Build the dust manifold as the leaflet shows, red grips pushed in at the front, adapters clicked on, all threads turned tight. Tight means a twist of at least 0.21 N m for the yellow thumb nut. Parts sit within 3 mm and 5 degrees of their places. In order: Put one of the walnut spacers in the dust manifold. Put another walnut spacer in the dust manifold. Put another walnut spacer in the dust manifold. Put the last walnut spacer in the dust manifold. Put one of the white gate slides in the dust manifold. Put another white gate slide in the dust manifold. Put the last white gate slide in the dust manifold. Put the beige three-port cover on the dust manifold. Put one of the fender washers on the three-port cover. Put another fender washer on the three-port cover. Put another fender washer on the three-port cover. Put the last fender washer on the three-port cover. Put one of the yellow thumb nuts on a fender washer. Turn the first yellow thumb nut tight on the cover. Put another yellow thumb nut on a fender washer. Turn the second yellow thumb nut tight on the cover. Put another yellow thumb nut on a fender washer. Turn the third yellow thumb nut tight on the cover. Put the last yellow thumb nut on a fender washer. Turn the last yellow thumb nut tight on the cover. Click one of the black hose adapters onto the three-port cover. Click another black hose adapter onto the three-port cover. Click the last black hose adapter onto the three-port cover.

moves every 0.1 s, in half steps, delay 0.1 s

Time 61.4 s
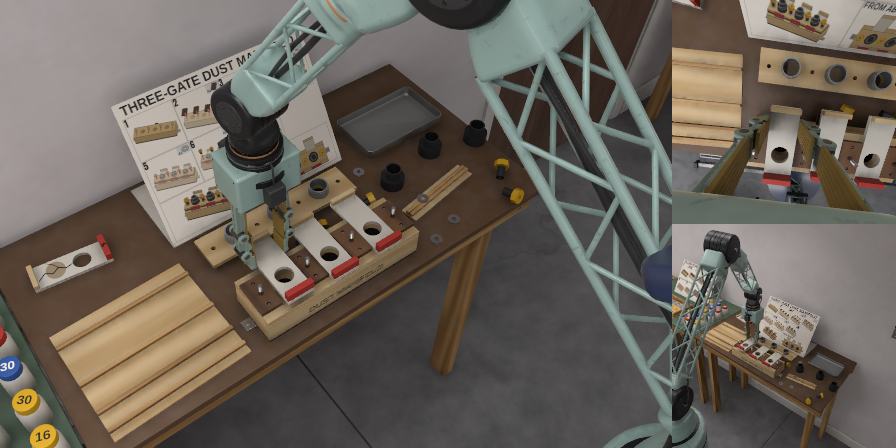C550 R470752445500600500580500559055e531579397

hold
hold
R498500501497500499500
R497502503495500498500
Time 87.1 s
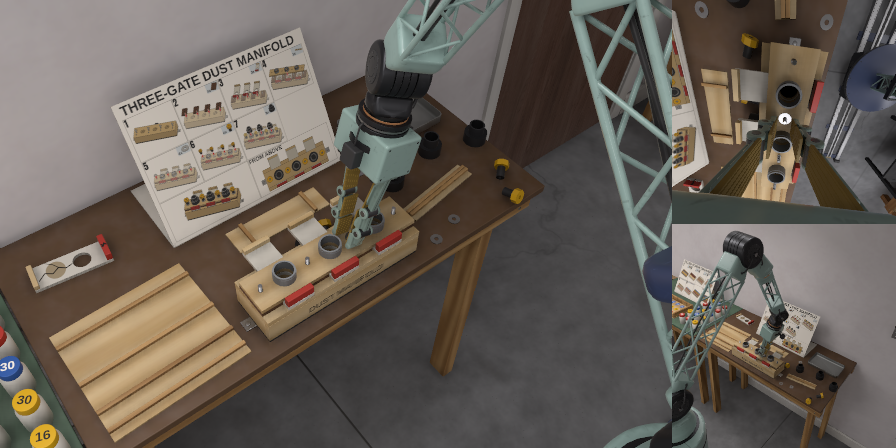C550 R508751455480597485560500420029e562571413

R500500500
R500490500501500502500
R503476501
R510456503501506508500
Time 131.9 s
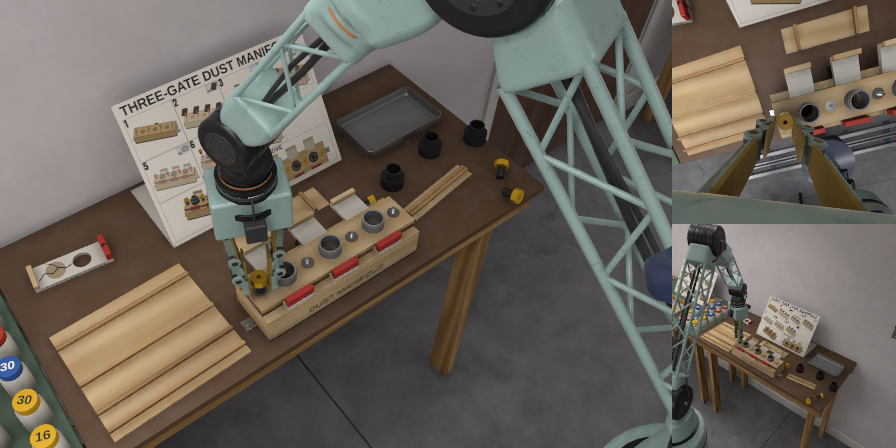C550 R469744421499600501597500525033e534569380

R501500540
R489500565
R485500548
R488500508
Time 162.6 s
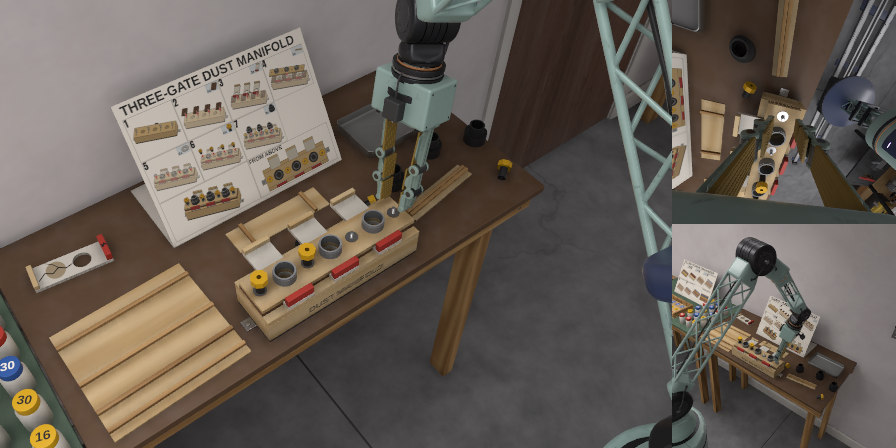C550 R535744476490596472574488434041e575576427

R589518568486482509500
R589518568486482509500
R589518568488484508500
R588520569489484510500
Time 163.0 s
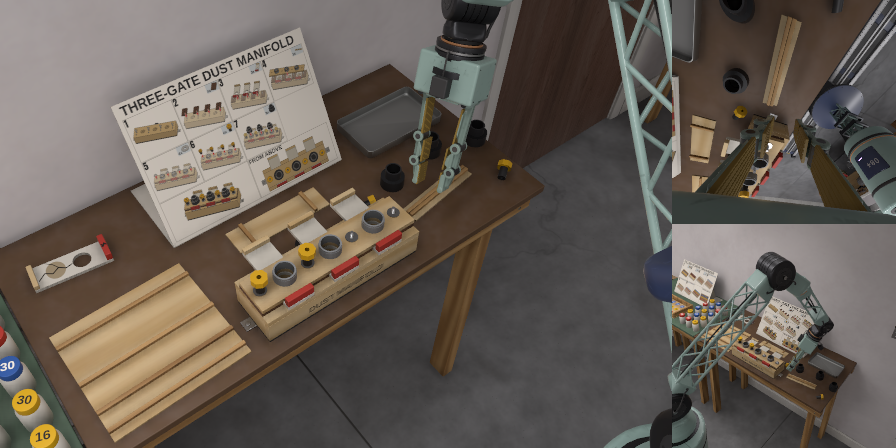C550 R554748491487591461583488445041e587588443

R589520567489484510500
R589520567489484510500
R587518567487484511500
R588520569488484513500
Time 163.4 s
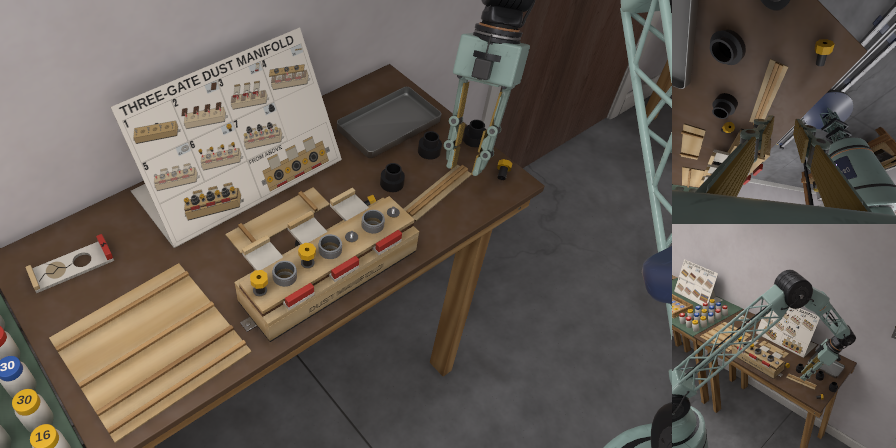C550 R573751505484585451590492457041e599603458

R588520569488484513500
R584522564489484512500
R573528559491486511500
R555530542493490509500
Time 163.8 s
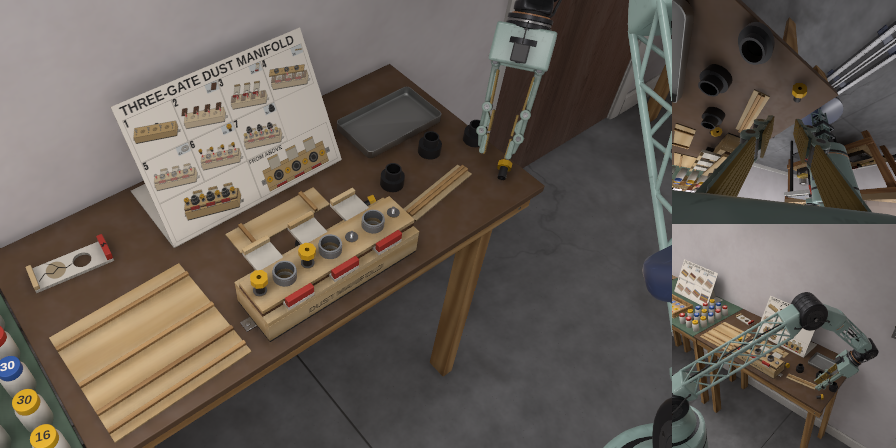C550 R591756519481579442595499467041e611622472

R533528527495494504500
R515520512
hold
R497502499
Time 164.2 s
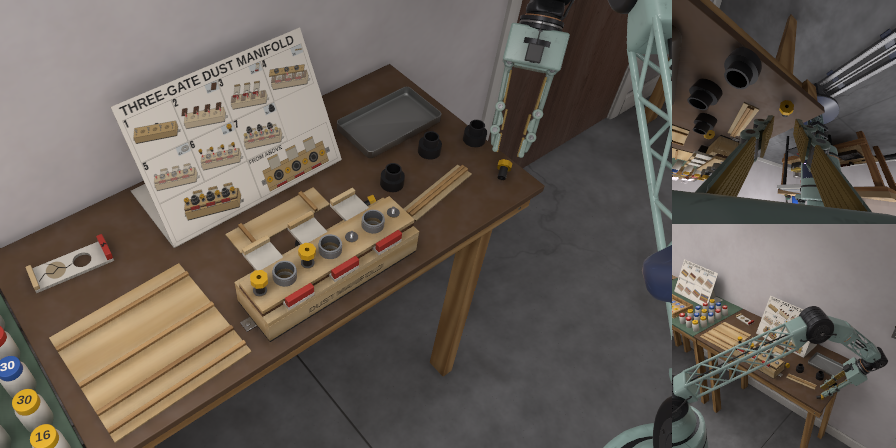C550 R596760523480577439595500470041e615630476

hold
hold
R501510502
R503524501
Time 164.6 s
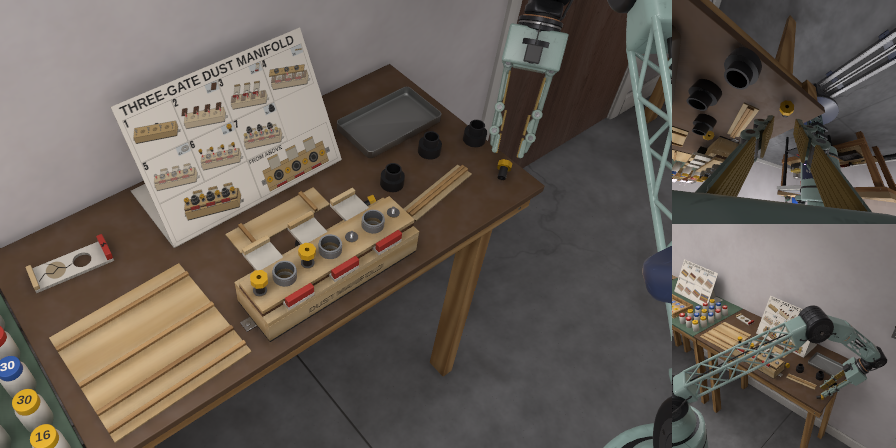C550 R595760523481577439595500470041e614630476

R503542501
R503550501
R501544502
R500528500
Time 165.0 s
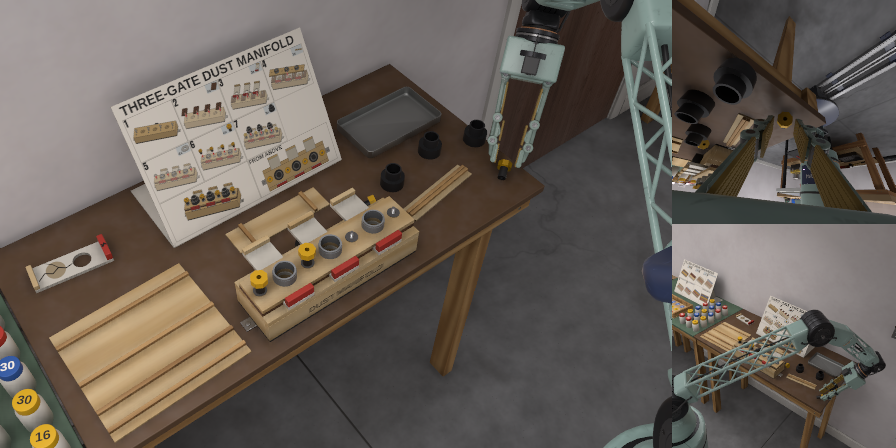C550 R596770523481577439595500470041e614637478

hold
R500504500
hold
R500500500502502499480
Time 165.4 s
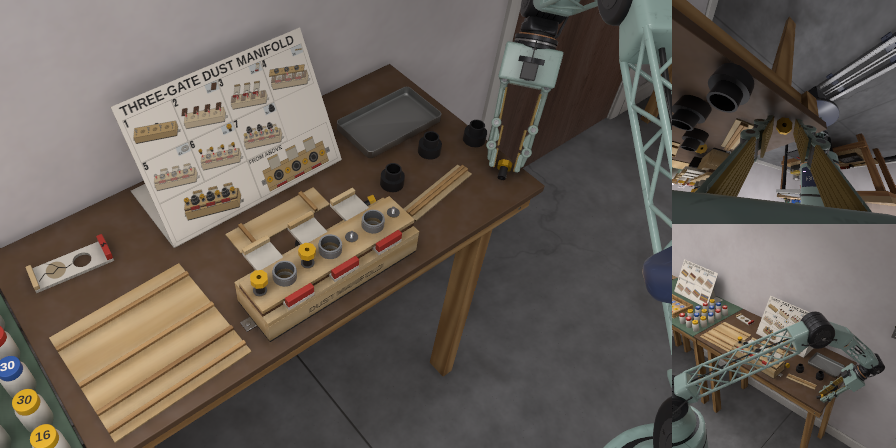C550 R596771523481577439595500470041e614637479

R500500500
R500500500500500500500
hold
hold
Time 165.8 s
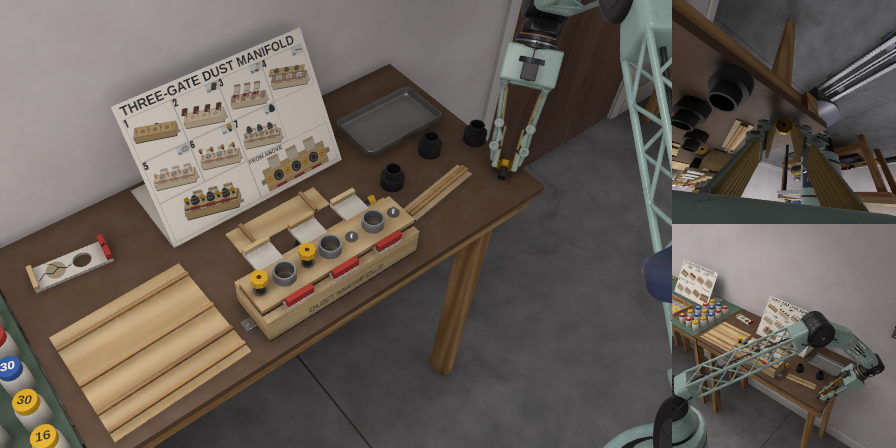C550 R596771523481577439595500469029e614637479

hold
hold
R500490500
R500478500
R497460497502500499500
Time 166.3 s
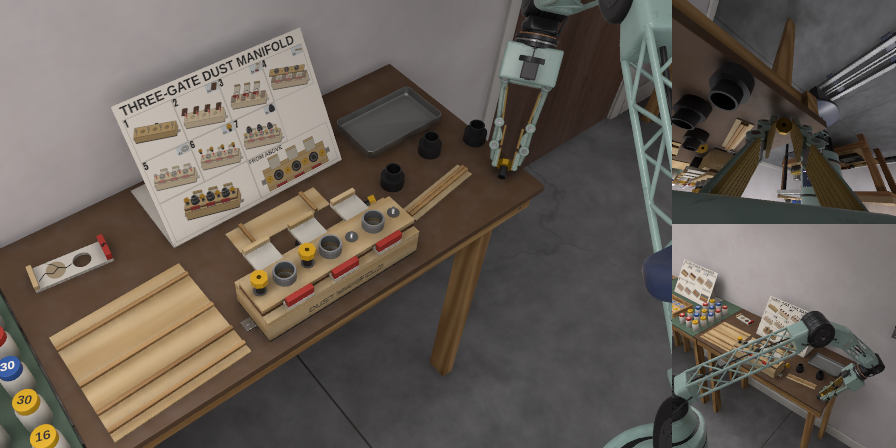C550 R596769523481577440595500469028e614635478

R491450493504500501500
R474446479513498500500
R456454464518496498500
R441462453527496497500
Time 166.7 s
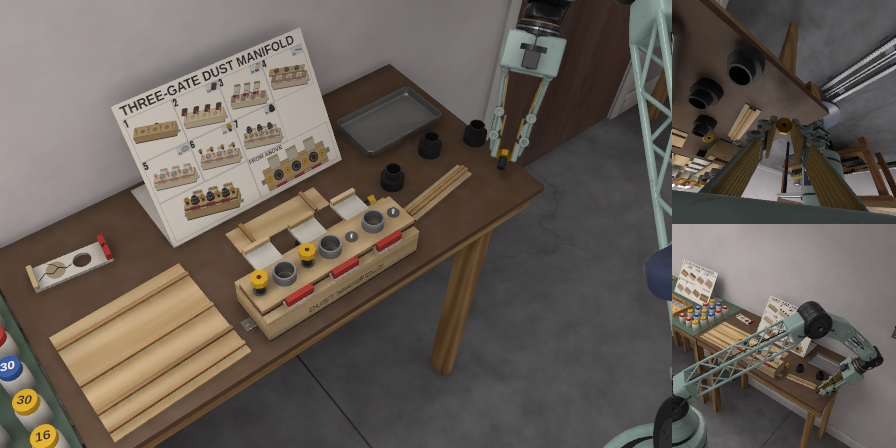C550 R591759519481582446595502470028e611619470

R435470448530496496500
R430472444533496497500
R427472443533494497500
R424470440535494496500
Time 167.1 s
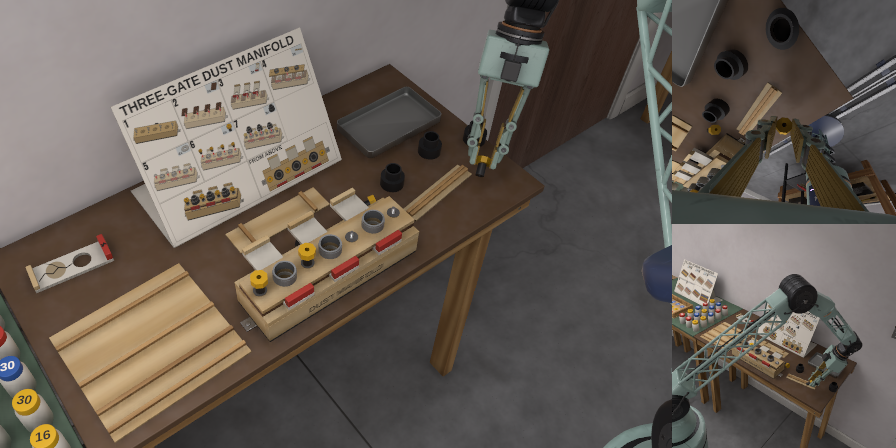C550 R578754509484592463596506474028e603600457

R421468436537494496500
R418468433537494496500
R417468431537494496500
R415468432537492496500
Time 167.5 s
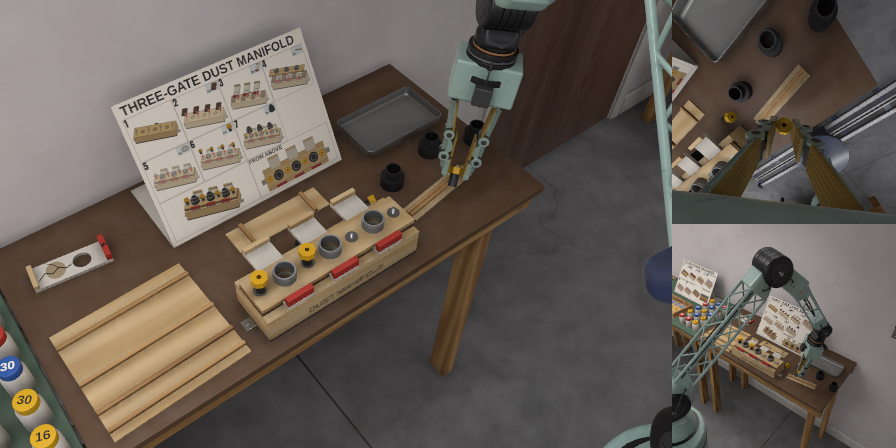C550 R561748495489599489598509481028e592577434

R415468432536492494500
R424472440532494495490
R442478455524496496500
R459484468516496497500
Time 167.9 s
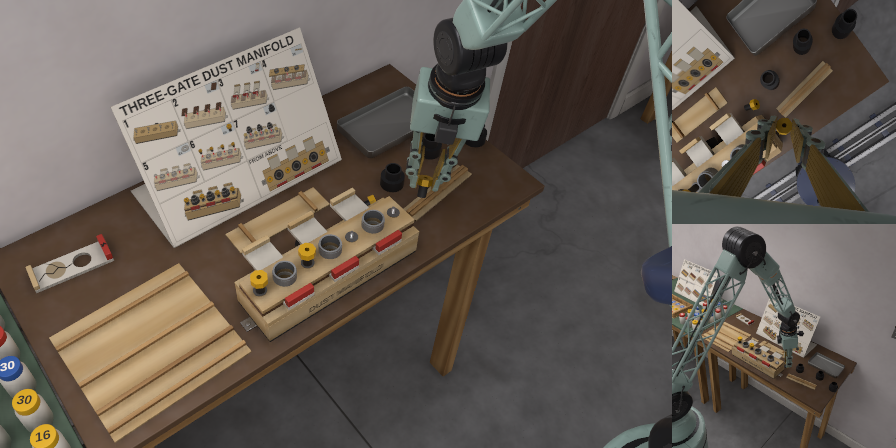C550 R543742480494598517599509488028e578561406

R463488473512496498500
R465488472512498498500
R467488473514498497500
R469490477512498498500
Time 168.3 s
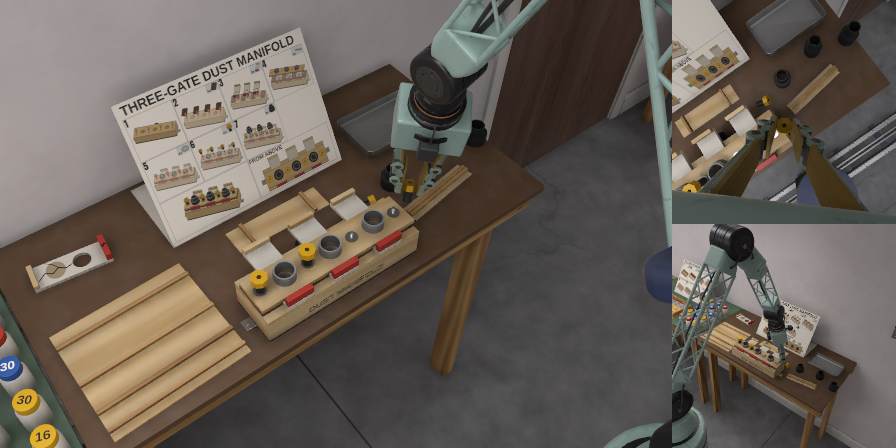C550 R535739474495596527599508491028e574558398

R471490476512498498500
R473490478512498498500
R473490478512498498500
R473492478511498496500
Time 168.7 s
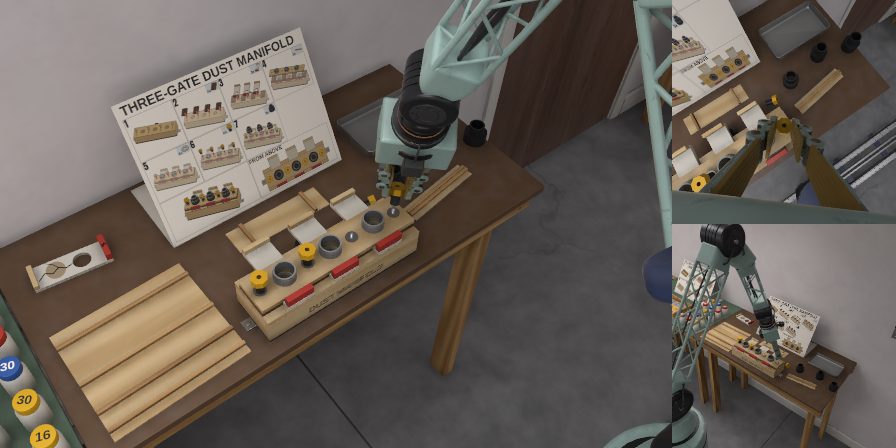C550 R529737469496594535600507493028e569556391

R468490475513498495500
R465488472516498497500
R462486469518498496500
R460486470518498496500
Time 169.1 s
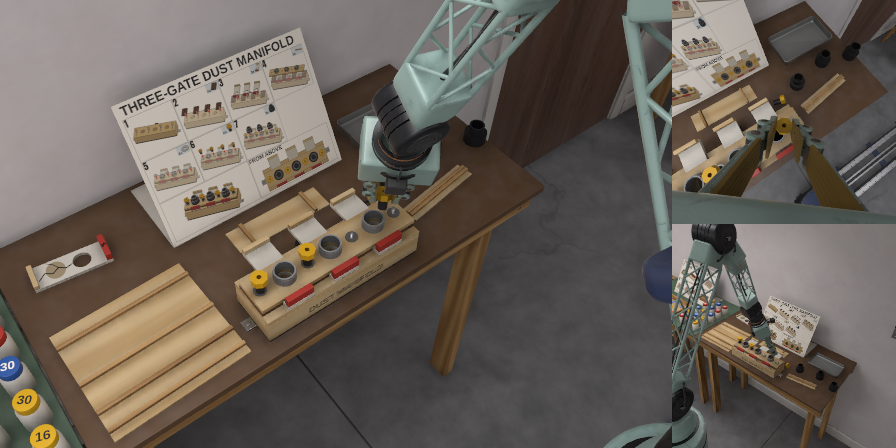C550 R522734463498589545600504496028e563556384

R457490466517498494500
R450496460521496495500
R448508459523496494500
R460530470518496496500
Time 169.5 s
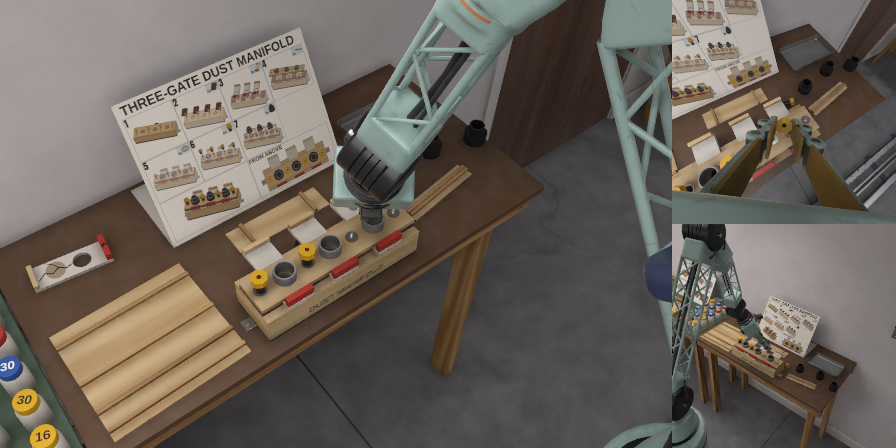C550 R512733455500582558600501498028e552558377

R480546486509498497500
R495540498
R499524498
hold
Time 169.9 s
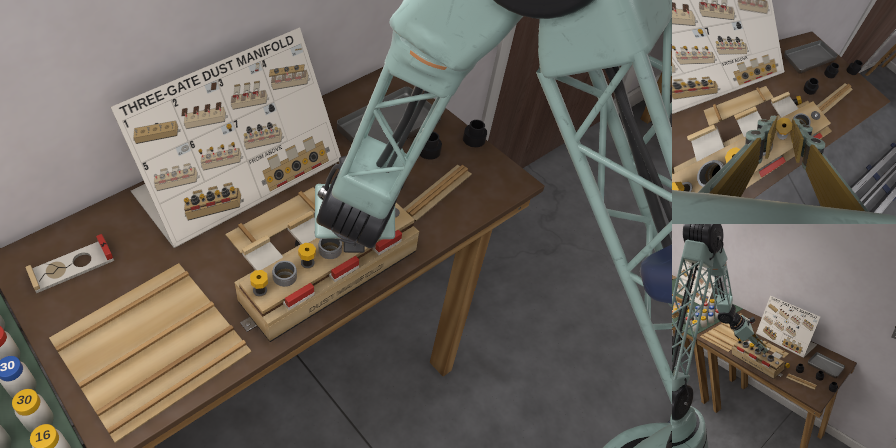C550 R509741453501579562600499499028e542564379

hold
hold
hold
R501502502498500501500
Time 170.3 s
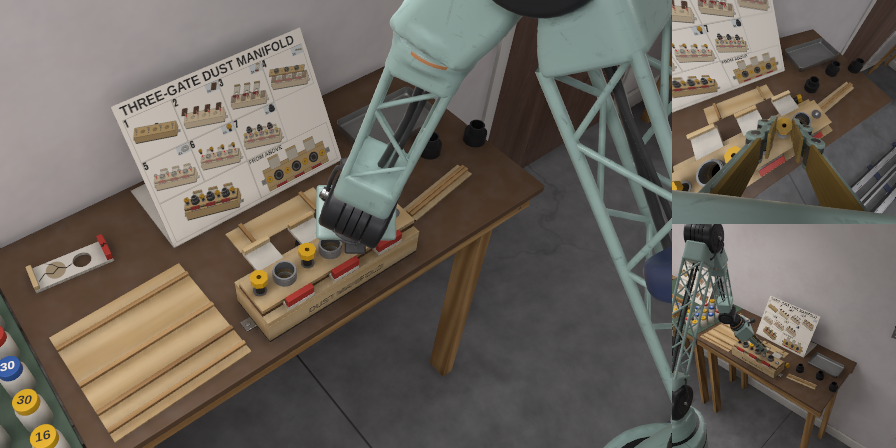C550 R509741453501579561600500499028e542564379

hold
R503504501496500501500
R502506499
R500508500
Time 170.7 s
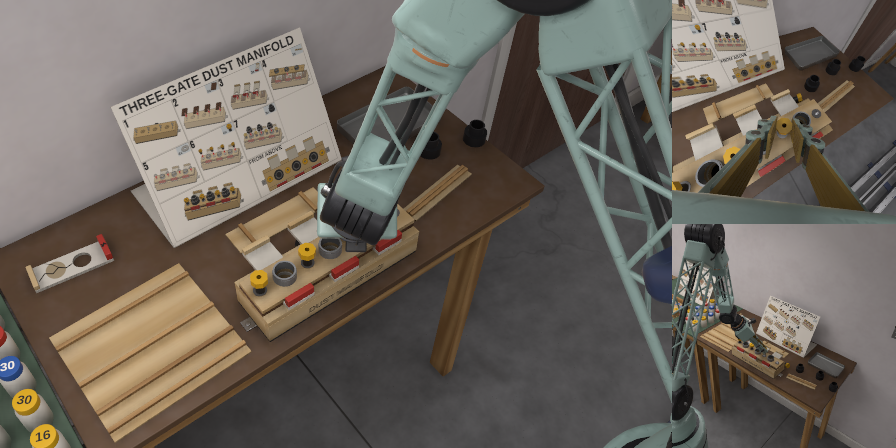C550 R510742454500580560600500499028e543563380

R500508500
R500508500498500501500
hold
hold
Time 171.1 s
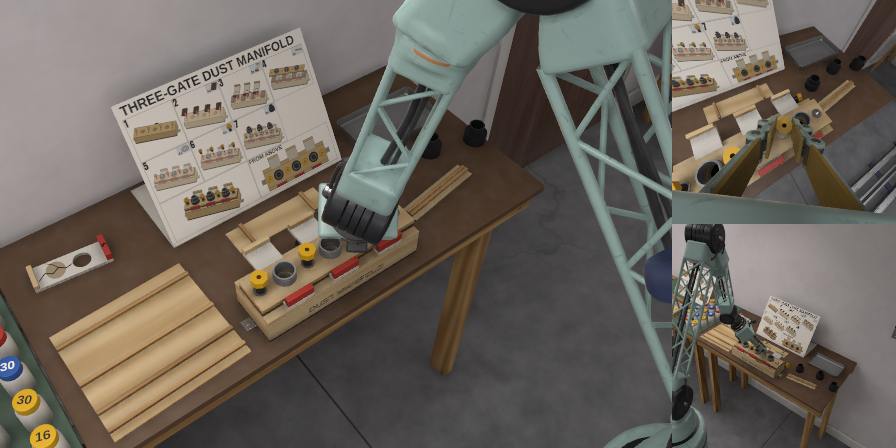C550 R510742454500580560600501499028e543563380

hold
R500504500
R500502500
R500496500
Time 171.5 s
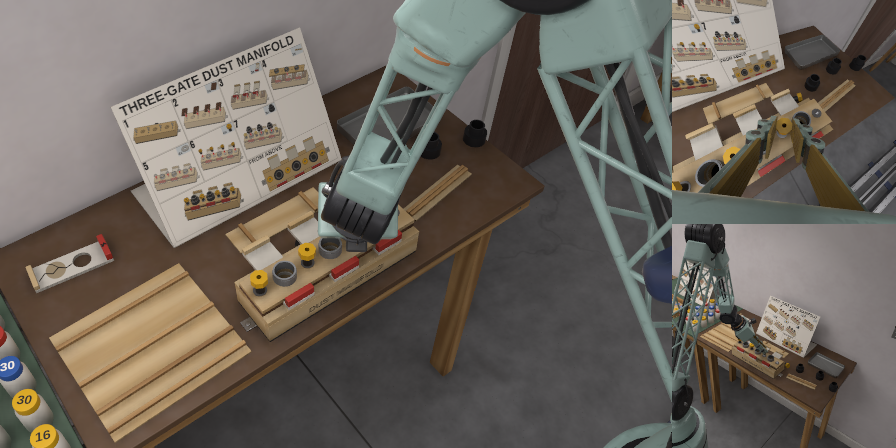C550 R510742454500580559600501499028e543563380

R500492500
hold
R500498500
hold
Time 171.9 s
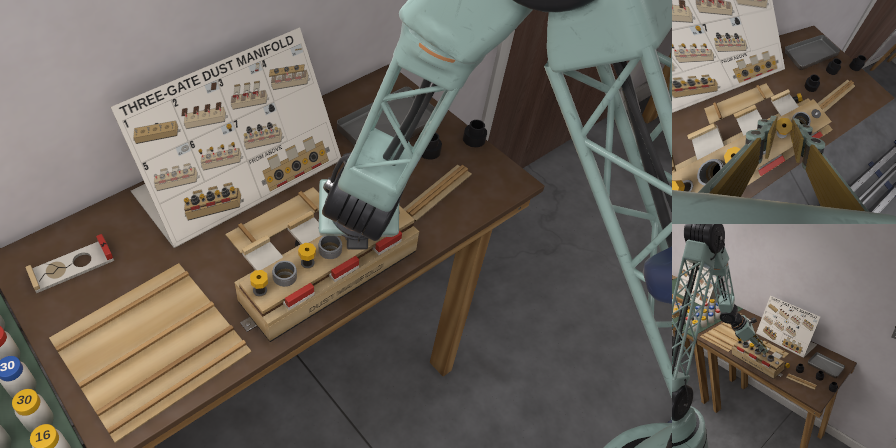C550 R510741454500581559600501499028e544563380

hold
R500500500497500499500
R500502500494500500500
R500504500492500501500
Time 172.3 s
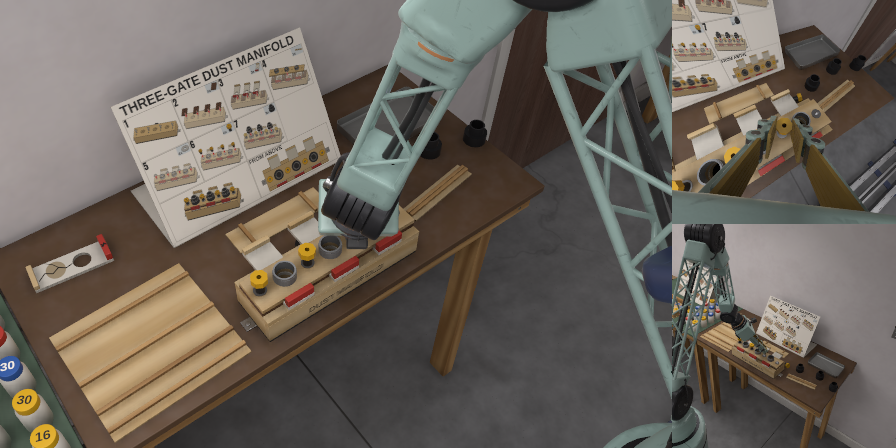C550 R510741453500582558600500499028e545562380

R499508503490500501500
R499508503
R501506502
R499502498500500500500
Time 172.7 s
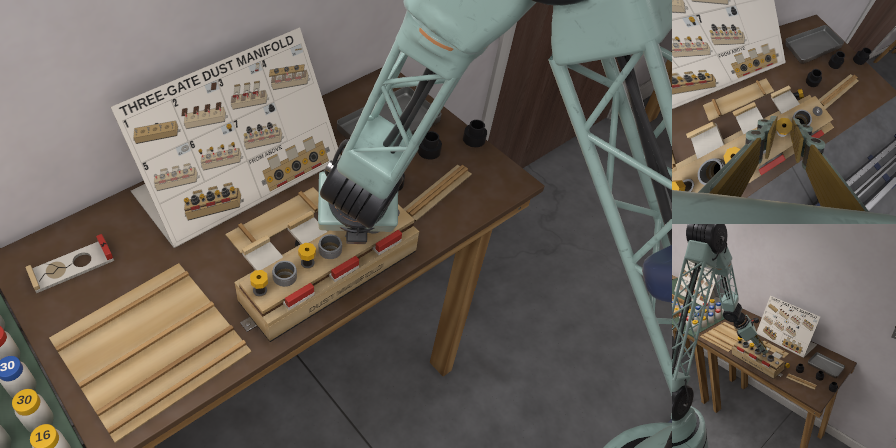C550 R509743454500584554600501499028e546562382

hold
hold
hold
R500498500
R502494499
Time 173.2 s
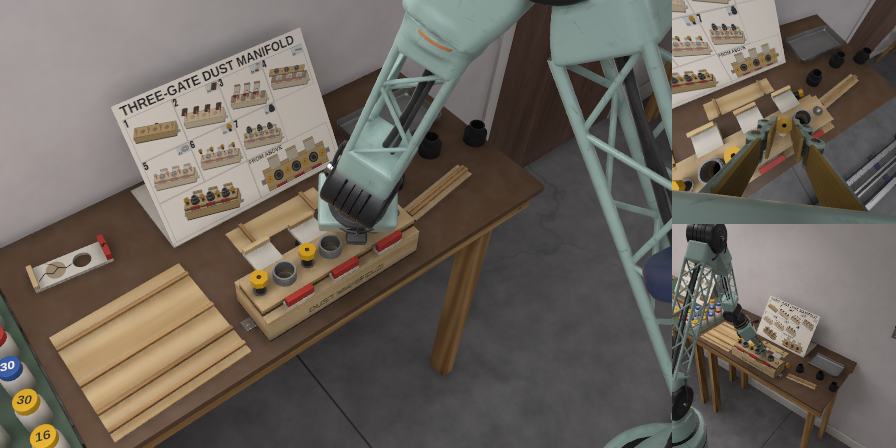C550 R509743454500584554600500499028e546562381

R502490499
R500490500
R500492500
hold
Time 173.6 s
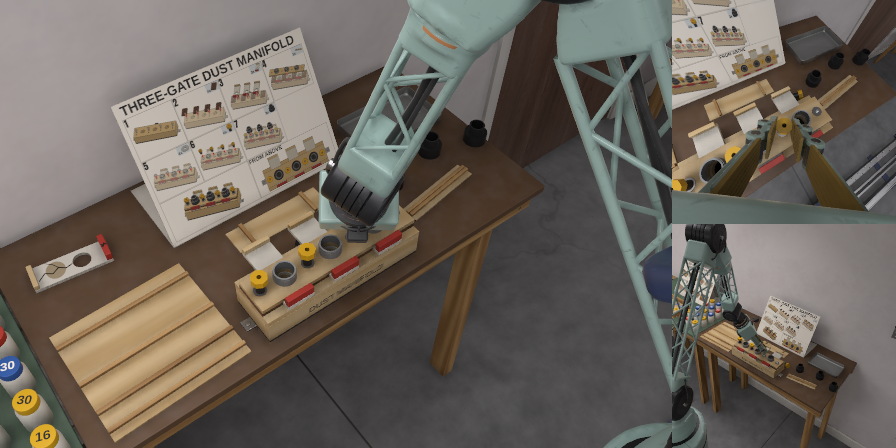C550 R510741454500584554600501499028e547561380

hold
hold
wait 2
R498502501
R498504501
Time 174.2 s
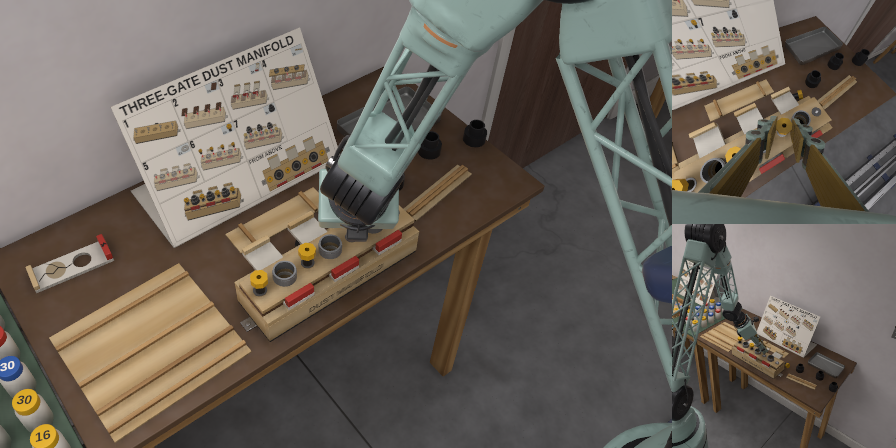C550 R510741454500584554600501499028e547561380

R500508500
R500510500
R500508500
R500506500
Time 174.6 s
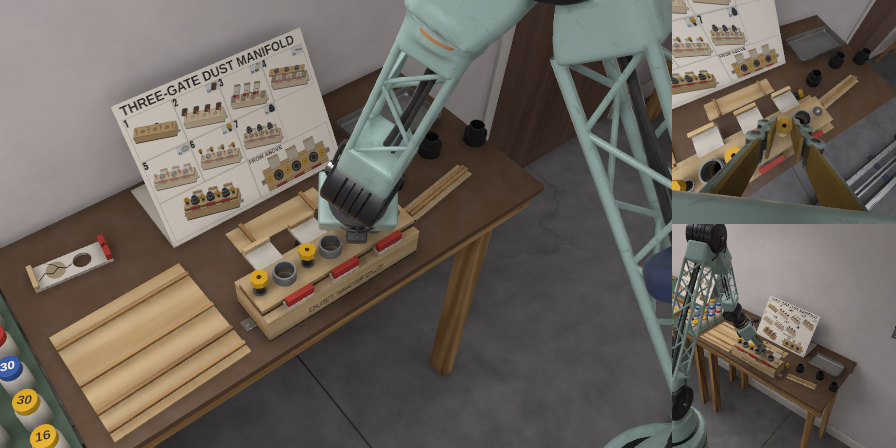C550 R509743454500584554600500499028e546562381

R500504500
hold
hold
hold
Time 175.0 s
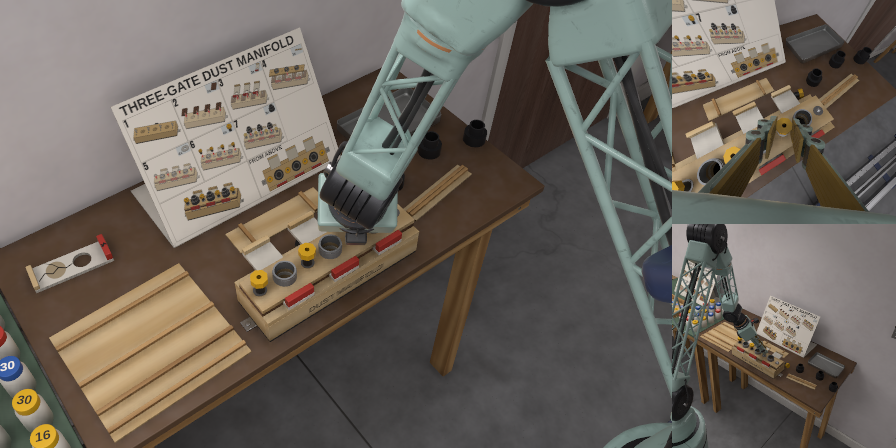C550 R509743454500584554600501499028e545563382

R500504500
R500508500
R500508500
R500506500
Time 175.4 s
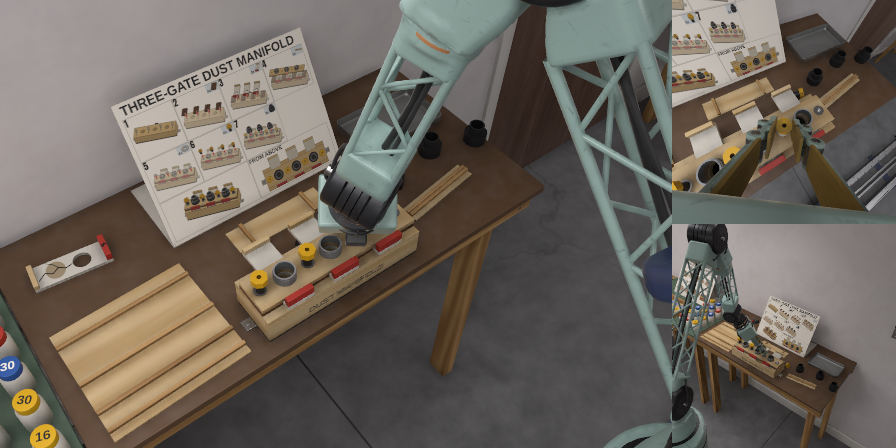C550 R509744454500584554600501499028e544563382

R500504500
hold
hold
R500504500498500501512
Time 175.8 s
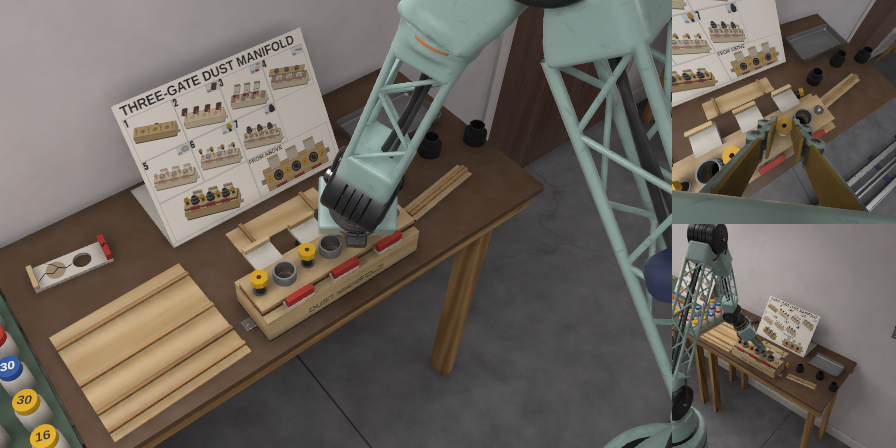C550 R509744454500584554600500499028e544564382

hold
hold
hold
hold
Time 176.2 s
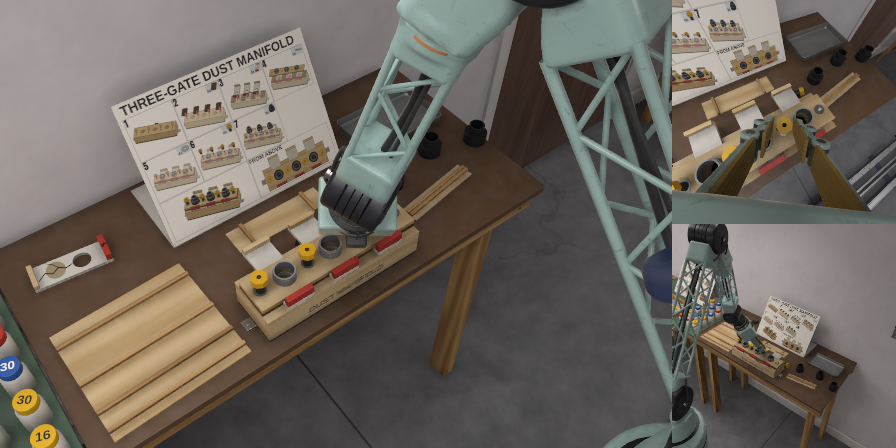C550 R509745454500584554600501499041e544564383

hold
R501500502497500499500
R501500502494500500500
R503498501487500500500
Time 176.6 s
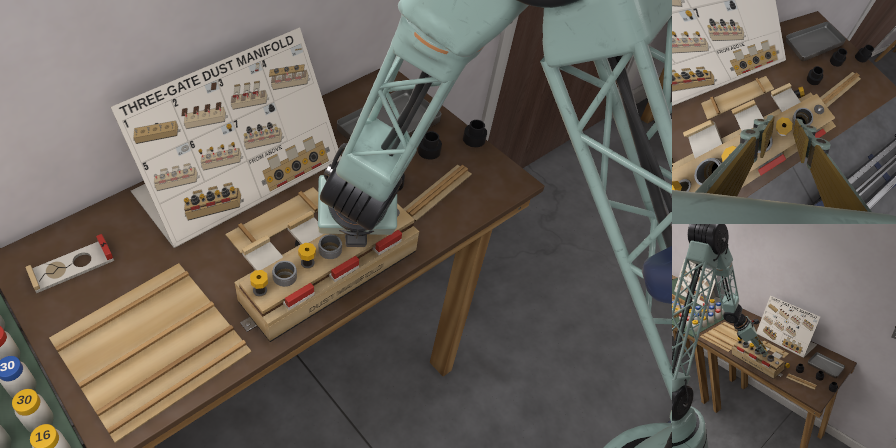C550 R509745454500585553600500499041e544564383

R503496501483500500500
R499498504481500500500
R499500504481500500500
R499498504481500500500
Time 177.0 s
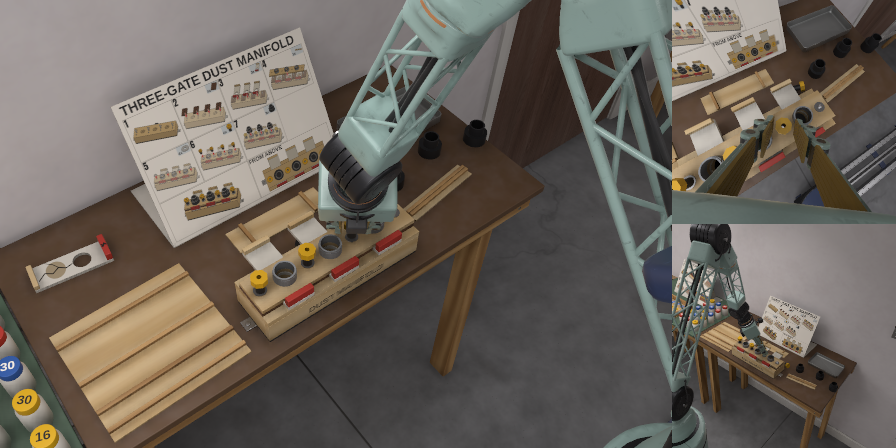C550 R510745454501591542600500499041e549562385

R501498502481500500500
R499498503484500501500
R499500503484500501500
R501500502481500500500
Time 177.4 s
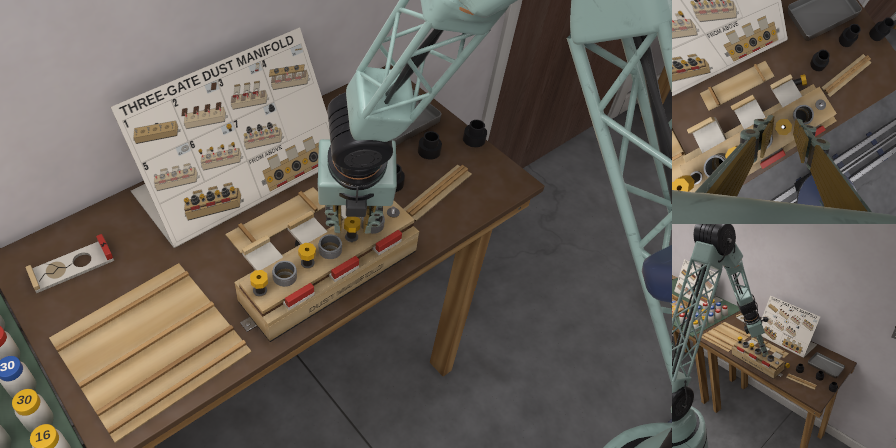C550 R509744455501596530600500499041e553562389

R501502504479500501500
R501502502479500501500
R499502503477500502500
R499504503473500501500
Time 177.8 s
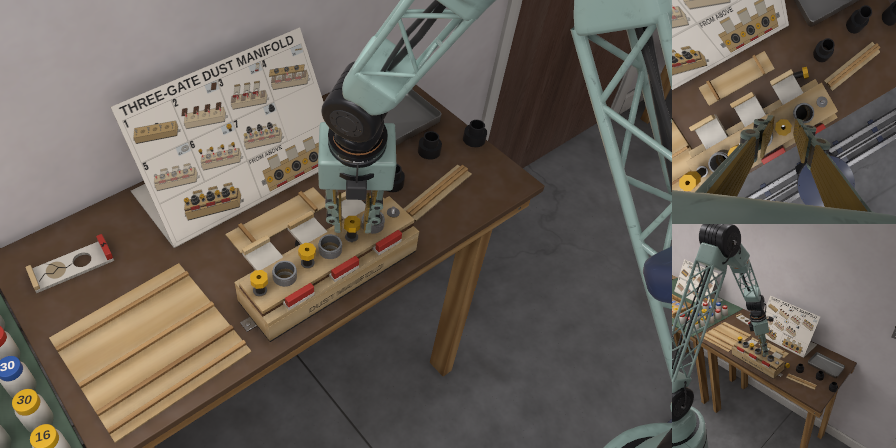C550 R509744456501599515600500498041e555563394

R499502504473500501492
R499502503479498501500
R500502500488500502500
hold
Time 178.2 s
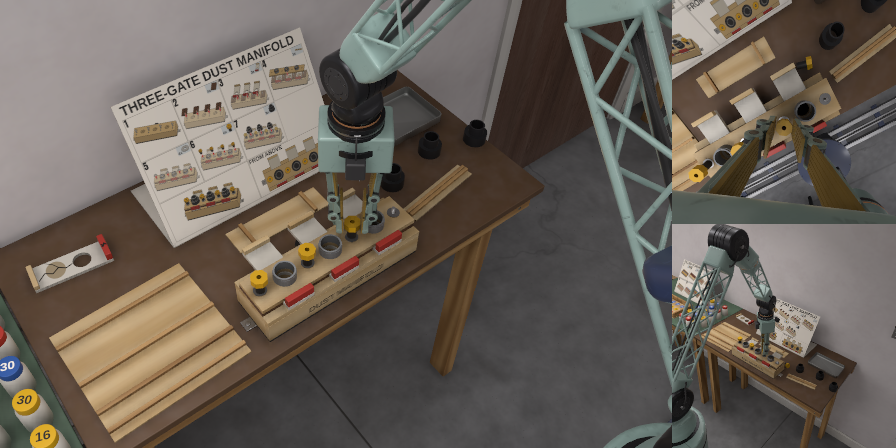C550 R509744456500600500600500499033e556566401

hold
R500500500500500500500
hold
hold
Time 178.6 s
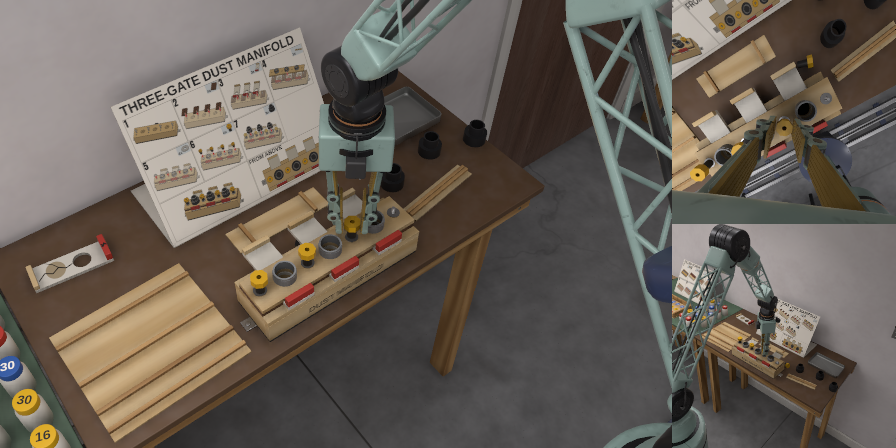C550 R509745456500600500600500498033e556567401

hold
R505500483
R509500476
R508498510
R503500552
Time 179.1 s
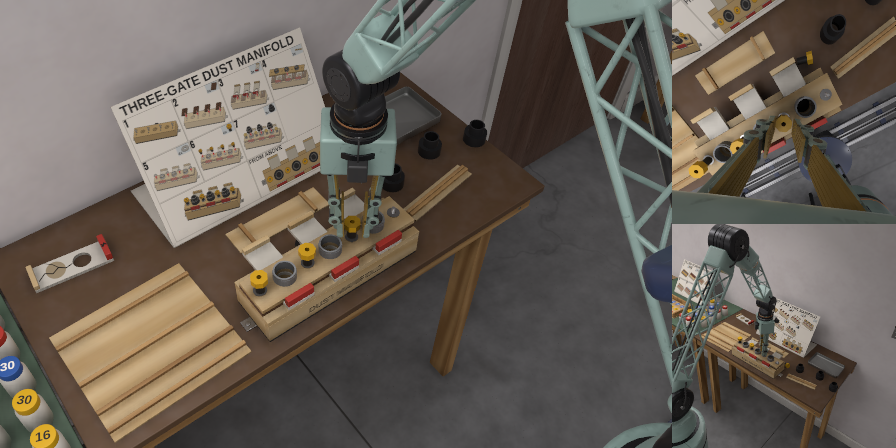C550 R510744454500600501600500498033e556566400

R496500548
R489500512
R489500462
R497500436
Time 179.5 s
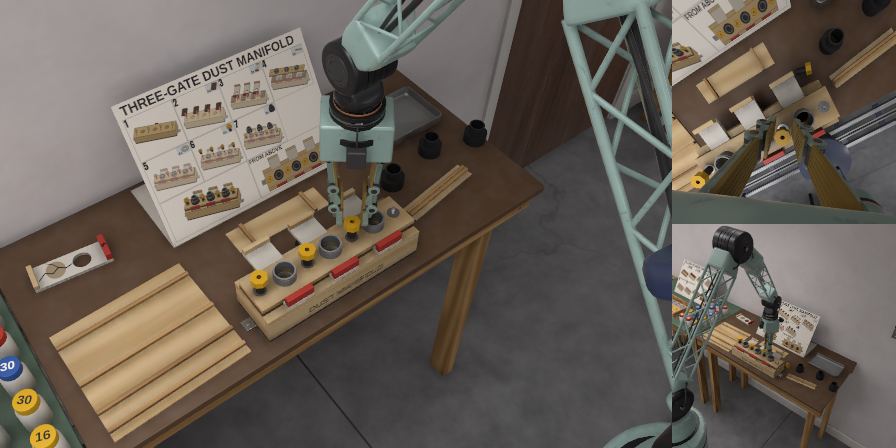C550 R509744460500600499600500498034e556567402

R504500450
R511500490
R511502538
R505500564
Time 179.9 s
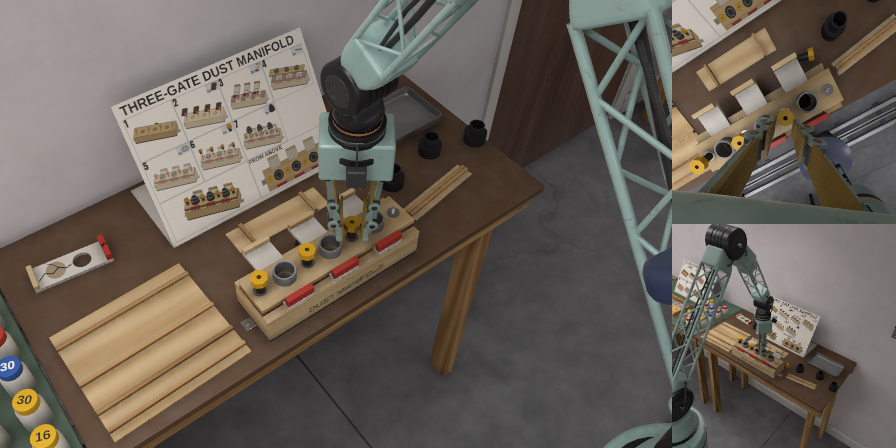C550 R510744453500600501600500499034e556566400

R496500550
R489500510
R489500463
R495502436
